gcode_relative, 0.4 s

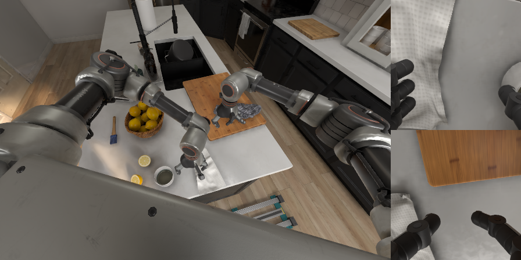R 558 -7 153, 0 1 -100, 51 -86 0, 33, tips 0 -26 145, 23 102 129, 0 25 147, -23 100 131. L 329 97 75, -4 6 -100, -59 80 7, 92, tips 0 57 146, 23 -53 147, 0 -53 147, -23 -53 147. Base. Head 15 56. Camera 119 17 723, 54 14 -83, 26 -97 0

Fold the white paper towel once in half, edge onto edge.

T1 G91 G1 X0.5 Y-0.9 Z-0.2 A0.0 B0.0 C0.0 S32.9
T1 M100 (ring) 0.0 1.0 -0.6
T2 G91 G1 X9.3 Y-14.9 Z-30.4 A0.0 B0.0 C0.0 S90.2
T2 M100 (thumb) 0.0 5.2 -0.9
T2 M100 (index) 0.0 -3.8 0.0
T2 M100 (middle) 0.0 -3.3 0.0
T2 M100 (ring) 0.0 -3.3 0.0
